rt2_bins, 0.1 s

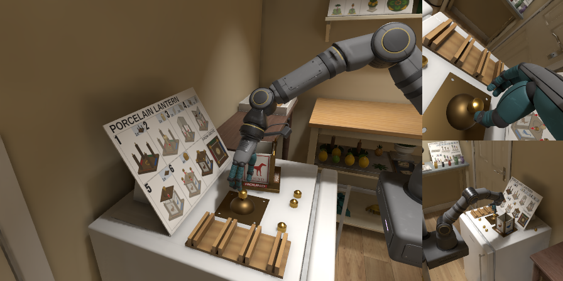R 517 161 83, 0 0 -100, 26 96 0, 38, tips 13 14 104, 17 64 106, 3 65 105. Base. Camera 344 728 459, 39 -83 -40, -91 -41 -3

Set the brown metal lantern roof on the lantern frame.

0 128 129 124 128 128 128 134 128 128 128 128 128 128 128 128 128 128 128 128
